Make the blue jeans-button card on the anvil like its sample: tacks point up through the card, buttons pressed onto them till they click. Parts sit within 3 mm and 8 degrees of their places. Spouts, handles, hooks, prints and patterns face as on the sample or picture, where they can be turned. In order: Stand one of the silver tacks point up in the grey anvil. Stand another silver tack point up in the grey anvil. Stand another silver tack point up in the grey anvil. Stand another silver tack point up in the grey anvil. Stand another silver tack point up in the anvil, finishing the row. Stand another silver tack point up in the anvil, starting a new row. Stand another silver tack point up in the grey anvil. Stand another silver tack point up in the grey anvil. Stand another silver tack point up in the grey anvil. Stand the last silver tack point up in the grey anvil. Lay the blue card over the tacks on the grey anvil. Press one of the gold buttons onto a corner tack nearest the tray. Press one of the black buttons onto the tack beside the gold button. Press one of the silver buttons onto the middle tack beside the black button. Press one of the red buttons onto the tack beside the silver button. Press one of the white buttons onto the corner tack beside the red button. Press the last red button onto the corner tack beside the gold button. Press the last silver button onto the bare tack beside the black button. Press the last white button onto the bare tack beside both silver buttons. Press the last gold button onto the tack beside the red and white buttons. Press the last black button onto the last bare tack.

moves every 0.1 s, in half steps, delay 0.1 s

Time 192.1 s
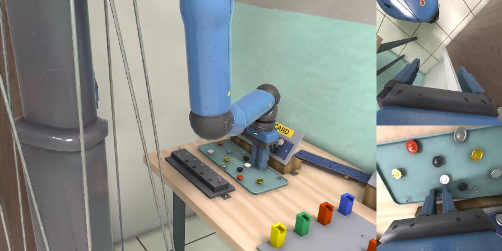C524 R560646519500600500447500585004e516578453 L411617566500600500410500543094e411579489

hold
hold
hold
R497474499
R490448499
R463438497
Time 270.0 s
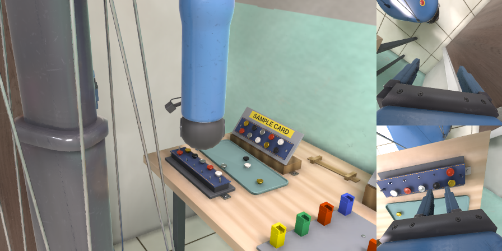C524 R512631521500600500447499585028e511579441 L411617566500600500410500543094e411579489

R579518483
R558528487499500498500
R537534491
R520530497
R506520499
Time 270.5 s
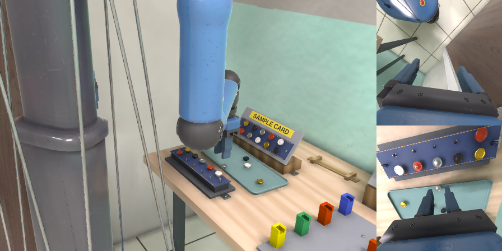C524 R531637517500600500447500585028e510579440 L411617566500600500410500543094e411579489

R500510500
hold
hold
hold
hold
R500516500
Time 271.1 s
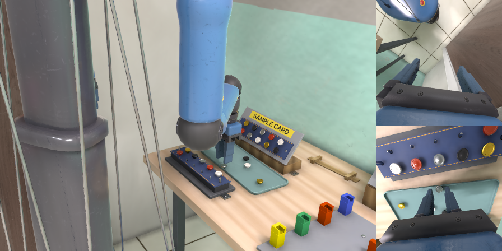C524 R532639517500600500447500585028e509579440 L411617566500600500410500543094e411579489

R499530498
R499526498
R500518500
hold
hold
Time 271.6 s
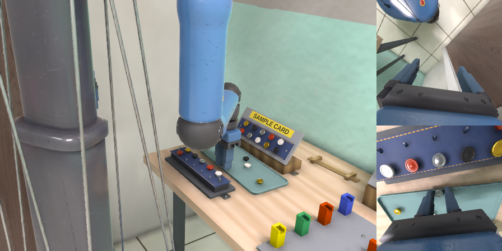C524 R532645517500600500447500585028e510579441 L411617566500600500410500543094e411579489

R500500500500500500471
R499500498
hold
hold
hold
hold
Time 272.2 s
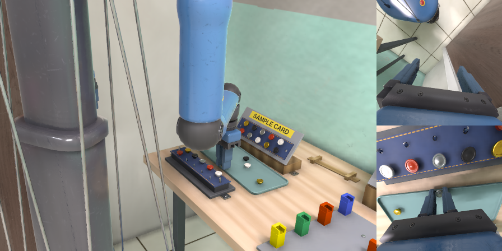C524 R531645517500600500447500585019e510579441 L411617566500600500410500543094e411579489

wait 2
R497472499
R490444499
R461436498
R431440496
R412460496
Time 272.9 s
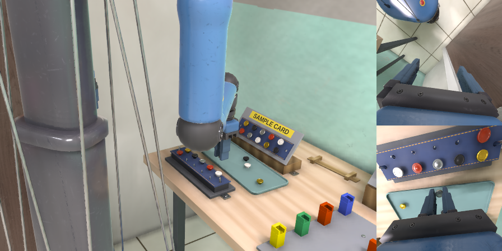C524 R528636517500600500447500585018e509579439 L411617566500600500410500543094e411579489

R402486495
R411504494
R431514496
R461520498
R486520500
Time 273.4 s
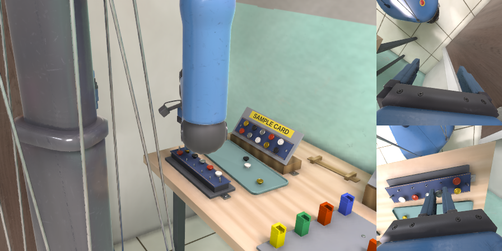C524 R505632515501600500446501584018e512578436 L411617566500600500410500543094e411579489

R496514500
hold
hold
hold
R500504500
R500510500
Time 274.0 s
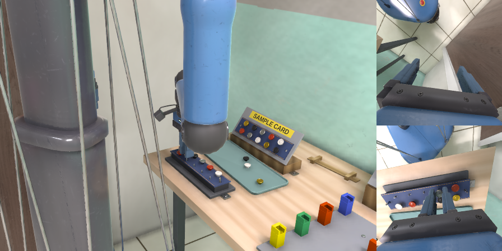C524 R503635515500600500447500585018e512578436 L411617566500600500410500543094e411579489

R501516497
R501520497
R500520500
R500518500
R502520499
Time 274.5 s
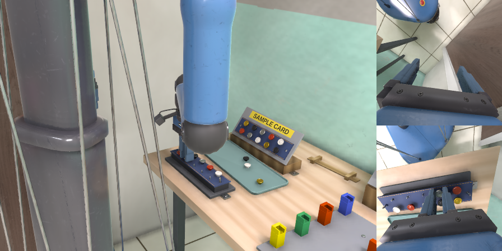C524 R503638515500600500447500585018e512578436 L411616566500600500410500543094e411579489

hold
hold
hold
R502506499
R500496500500500500510
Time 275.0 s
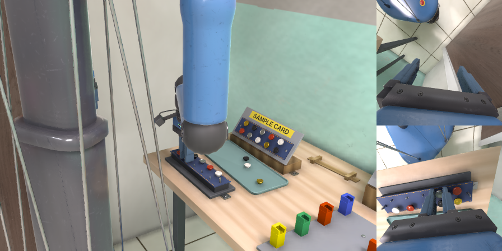C524 R503639515500600500447500585018e512578436 L411617566500600500410500543094e411579489

R500494500
hold
hold
R502496499
R510480501
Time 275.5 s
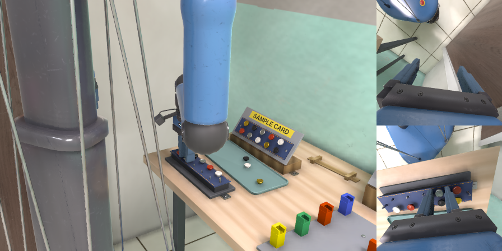C524 R503638515500600500447500585028e512578436 L411616566500600500410500543094e411579489

R525466503
R553468505
R580476507
R593488505
R596496506
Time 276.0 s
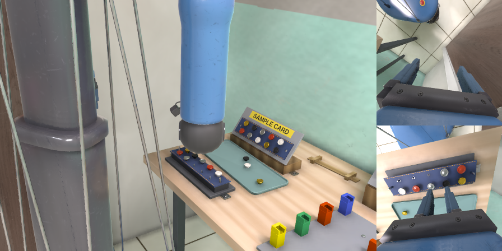C524 R516631517500600500447499585028e510579436 L411617566500600500410500543094e411579489

R597502508
R597504508
R593510505499500498500
R587516507
R567528505
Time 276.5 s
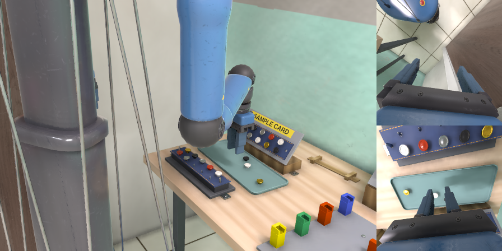C524 R543632518499600500447500585028e510579444 L411617566500600500410500543094e411579489

R543534501
R522530501
R506520501
R500510500
hold
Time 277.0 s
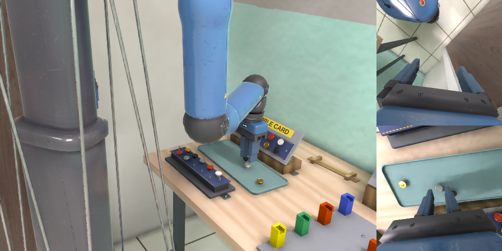C524 R551639519500600500447500585028e513579449 L411617566500600500410500543094e411579489

hold
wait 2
R499518498
R499534498
R499530498
R500520500
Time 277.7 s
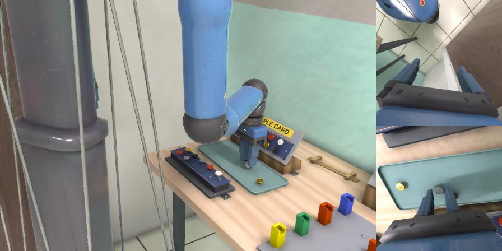C524 R551643519500600500447500585028e513579449 L411617566500600500410500543094e411579489

R500510500
hold
hold
R500500500500500500471
hold
hold
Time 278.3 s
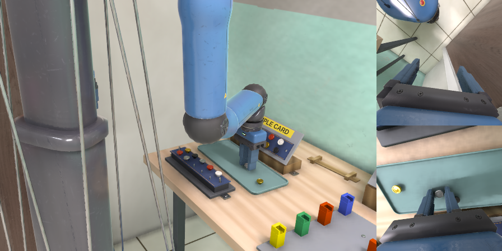C524 R551646519500600500447500585028e513579449 L411617566500600500410500543094e411579489

hold
hold
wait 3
R499476498
R493452497
R471440492
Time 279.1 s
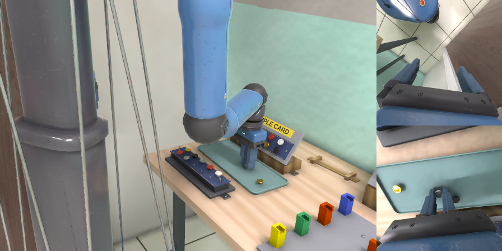C524 R551644519500600500447500585018e513579449 L411617566500600500410500543094e411579489

R446440485
R427456477
R413476474
R408490473
R409498475
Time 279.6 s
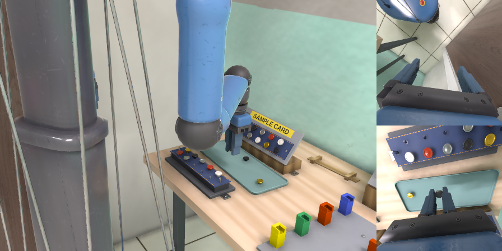C524 R535631514501600500447500585018e509579439 L411617566500600500410500543094e411579489

R411504475
R416508475
R430512478
R447516483
R470520493
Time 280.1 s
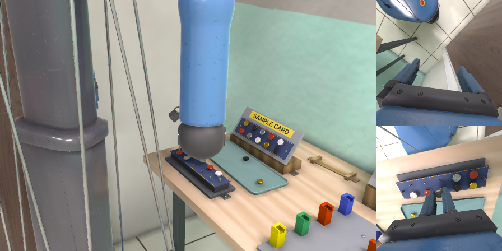C524 R512632508501600500447500585018e511577428 L411617566500600500410500543094e411579489

R489518497
R497510499
hold
hold
hold
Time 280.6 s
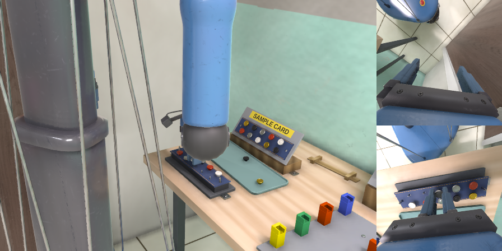C524 R508636506500600500447500585018e512577427 L411617566500600500410500543094e411579489

R500506500
R500512500
R500516500
R500520500
R500520500
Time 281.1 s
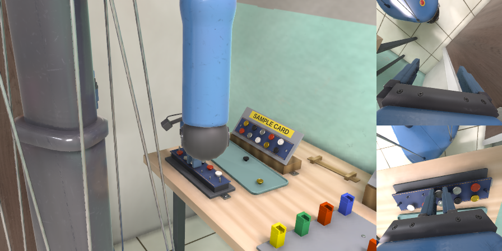C524 R508639506500600500447500585018e512577427 L411617566500600500410500543094e411579489

R499520498
R501520497
hold
hold
hold
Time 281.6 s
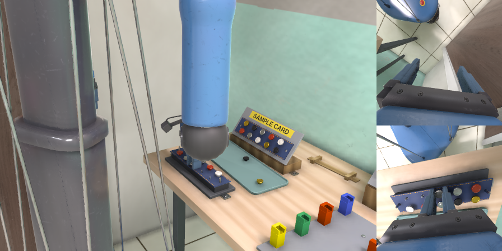C524 R508639506500600500447500585019e512577427 L411617566500600500410500543094e411579489

R502506499
R500498500500500500510
R500496500
R500496500
hold
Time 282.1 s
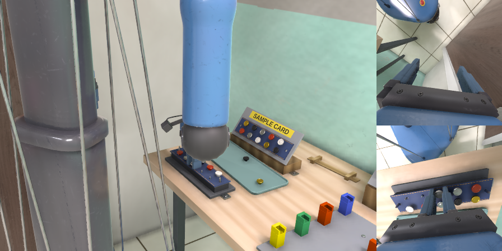C524 R508639507500600500447500585026e512577426 L411617566500600500410500543094e411579489

R502494499
R510478496
R523464495
R552466489
R580476481
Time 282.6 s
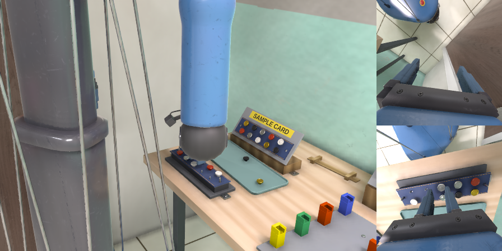C524 R512634506500600501447500585029e511577426 L411617566500600500410500543094e411579489

R594488477
R597494477
R597498477499500498500
R598502479
R595510478
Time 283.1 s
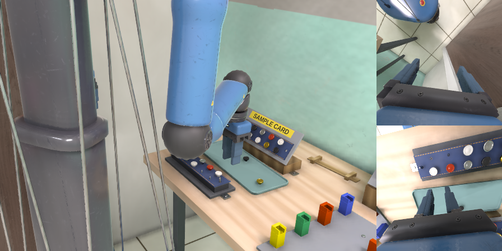C524 R538631500499600500447499585029e503577427 L411617566500600500410500543094e411579489

R589516480
R568526484
R546534490
R525530494
R508520497
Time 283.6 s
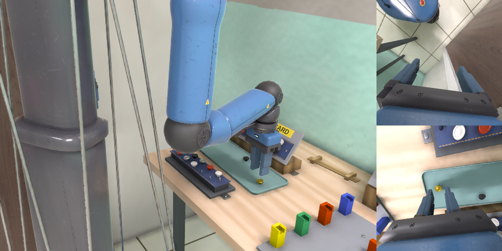C524 R556638496499600500447500585029e503578436 L411617566500600500410500543094e411579489

R500510500
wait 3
R500500500
hold
hold
R500518500
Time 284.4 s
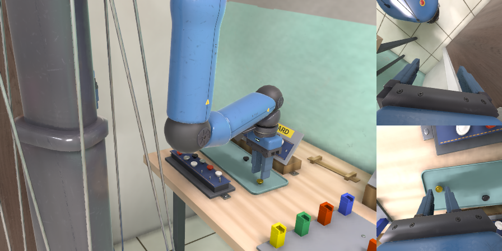C524 R557639495500600500447500585029e503578436 L411617566500600500410500543094e411579489

R502534499
R503530501
R503520501
R500510500
hold
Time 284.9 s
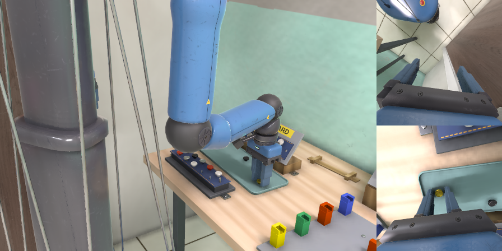C524 R557646495500600500447500585029e503578437 L411617566500600500410500543094e411579489

hold
R500500500500500500471
R500500500
hold
hold
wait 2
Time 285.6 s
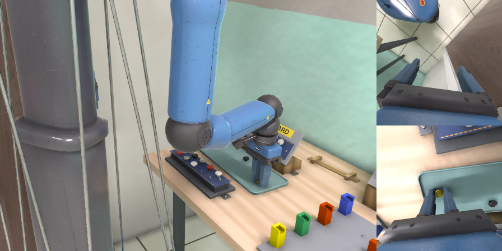C524 R557646496500600500447500585019e503578437 L411617566500600500410500543094e411579489

hold
hold
R497470499
R488442500
R459436502
R427442503
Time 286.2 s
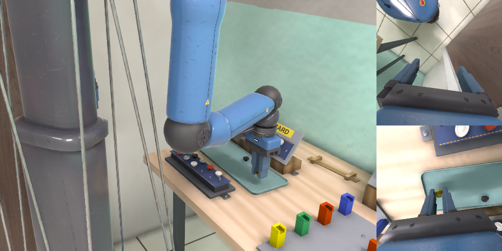C524 R555638496500600500447500585018e502578436 L411617566500600500410500543094e411579489

R403460504
R393482506
R390496505
R393504506
R407510506
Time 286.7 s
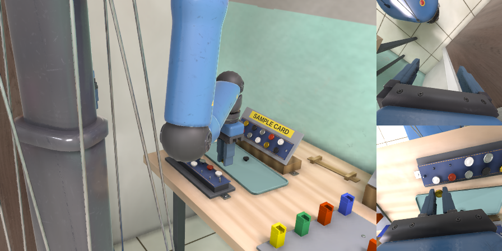C524 R527631497501600500447501585018e502576422 L411617566500600500410500543094e411579489

R427516503
R456520501
R481520500
R493514500
hold
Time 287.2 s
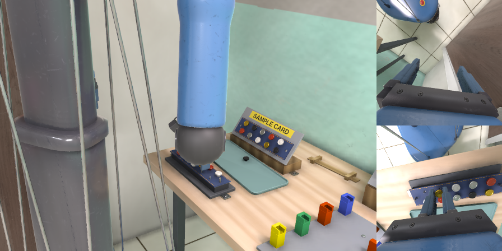C524 R514635497500600500447500585018e509575418 L411617566500600500410500543094e411579489

hold
hold
R500506500
R502512499
R502516499
R500520500
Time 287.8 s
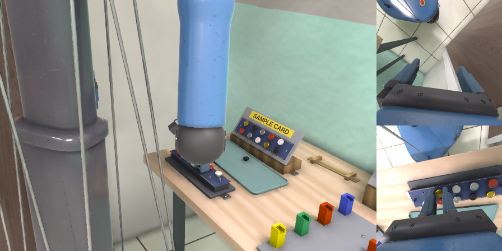C524 R514637498500600500447500585018e509575418 L411617566500600500410500543094e411579489

R500520500
R499520498
R501522497
hold
hold
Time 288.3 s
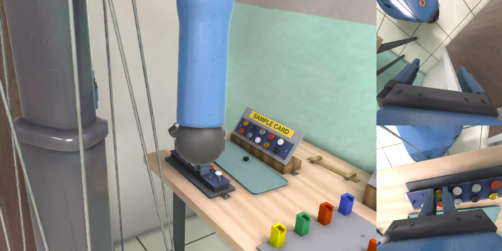C524 R514639498500600501447500585019e509575418 L411617566501600500410500543094e411579489

hold
hold
hold
R500506500
R500496500498500501510
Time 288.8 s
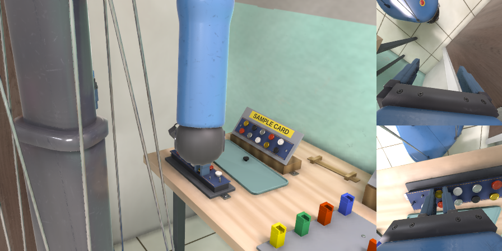C524 R514640498500600500447500585018e509575418 L411617566500600500410500543094e411579489

R500494500500500500500
hold
hold
R500496500
R508480505
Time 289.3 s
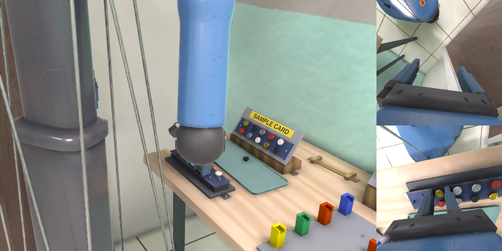C524 R514639498500600500447500585029e509575418 L411616566500600500410500543094e411579489

R520464516
R541466538
R561476556
R571486561
R575494564
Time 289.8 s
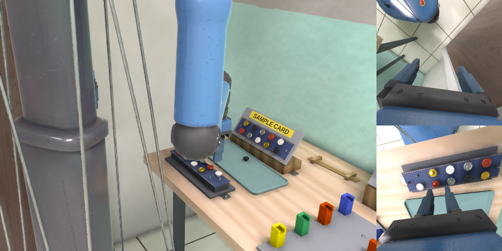C524 R525631507500600500447500585029e507577427 L411616566500600500410500543094e411579489

R575500564
R575502564
R571506561
R567514557
R551524544
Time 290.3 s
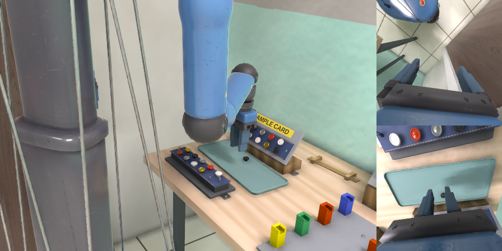C524 R545632525500600500447500585029e513579449 L411617566500600500410500543094e411579489

R532532529
R516530514
R504520502
R499510498
hold
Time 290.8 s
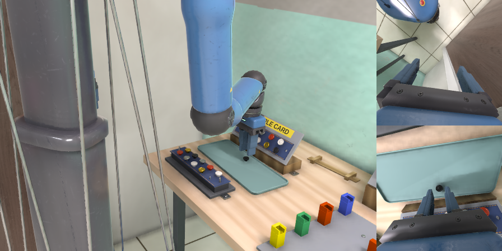C524 R551639530500600500447500585029e517578458 L411617566500600500410500543094e411579489

hold
hold
hold
R500516500
R497532499
R497530499
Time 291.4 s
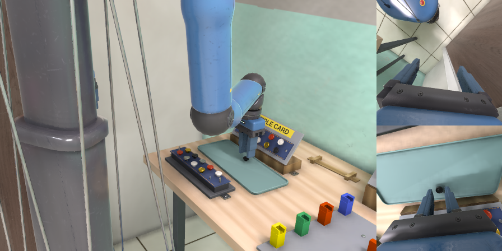C524 R551642530500600500447500585029e517578458 L411617566500600500410500543094e411579489

R500520500
R500510500
hold
hold
R500498500500500500471
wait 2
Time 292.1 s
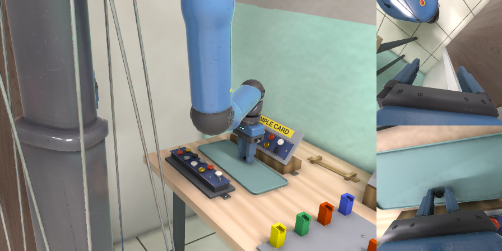C524 R551646530500600500447500585029e517578458 L411617566500600500410500543094e411579489

R500500500
hold
hold
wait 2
R498474497
R493446493
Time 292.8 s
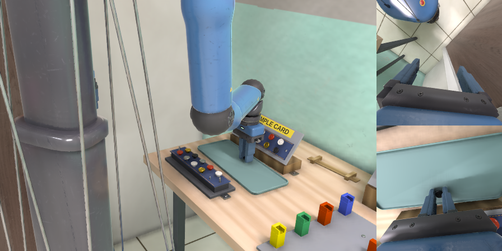C524 R551646530500600500447500585018e517578458 L411617566500600500410500543094e411579489

R476436470
R459442446
R445460428
R437480419
R434492414
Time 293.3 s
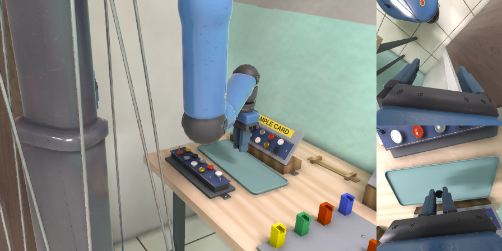C524 R543632520500600501447500585018e511579446 L411617566500600500410500543094e411579489

R435498415
R436502417
R438506421
R449510433
R460516447
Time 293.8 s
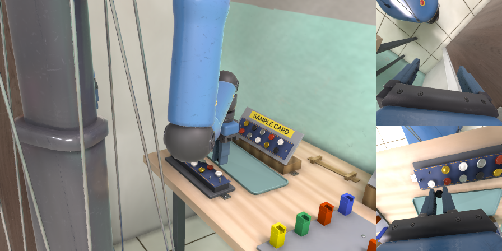C524 R525631496501600500447500585018e504575419 L411617566500600500410500543094e411579489

R476520470
R491518489
R499512498
hold
hold
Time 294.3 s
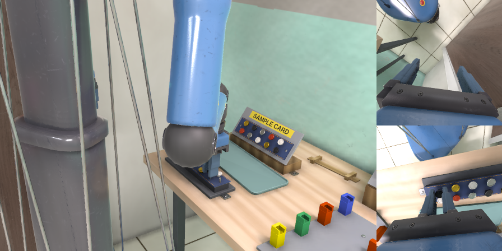C524 R520635489500600500447500585018e504572410 L411617566500600500410500543094e411579489

hold
R499504498
R499510498
R500516500
R500520500
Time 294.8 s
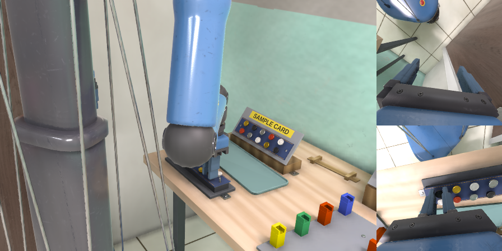C524 R519637489500600500447500585018e504572410 L411617566500600500410500543094e411579489

R500520500
R501518497
R501520497
hold
hold
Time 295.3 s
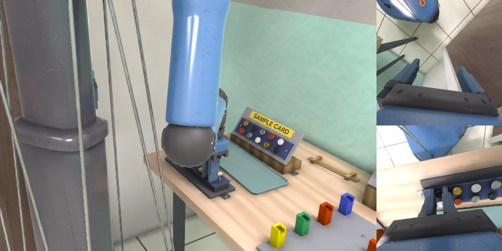C524 R519639489501600501447500585019e504572411 L410617566501600500410500543094e411579489

hold
R501506497
R501498497498500501510
R500496500
hold
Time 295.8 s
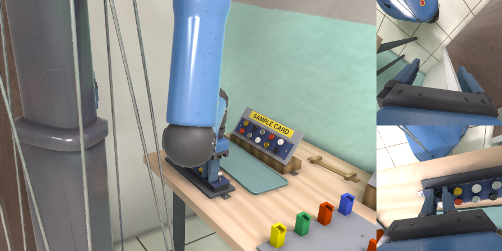C524 R519639489500600500447500585018e504572410 L411617566500600500410500543094e411579489

hold
hold
hold
R502496499
R505472497
